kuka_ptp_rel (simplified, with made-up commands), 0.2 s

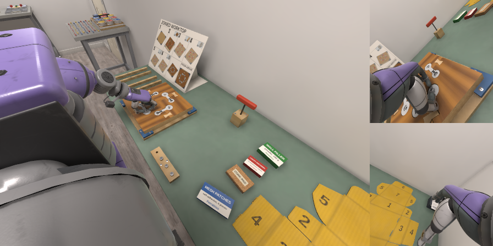R joints 89 123 -32 126 109 -79 24, 277 -417 400, 0 0 -100, 99 -17 0, 96, tips 15 -12 123, 21 106 124, 4 106 125, -13 107 122. L joints 110 119 -120 99 129 -28 -70, 259 552 39, 10 6 -99, -96 28 -8, 11, tips 17 -28 107, 18 -63 108, 6 -44 67, -10 -41 61. Torso joints 470. Base. Head 53 49. Camera 114 62 505, 39 52 -76, 80 -60 0

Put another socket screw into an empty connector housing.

L: PTP_REL {A1 -1.12, A2 0.42, A3 1.78, A4 0.67, A5 -0.51, A6 -0.57, A7 1.04}
L: GRIP(14.4)
L: SET_index({index_x 0.0, index_y -1.0, index_z 0.0})
L: SET_middle({middle_x 0.0, middle_y 0.1, middle_z 3.3})
L: SET_ring({ring_x 0.0, ring_y 0.7, ring_z 2.7})
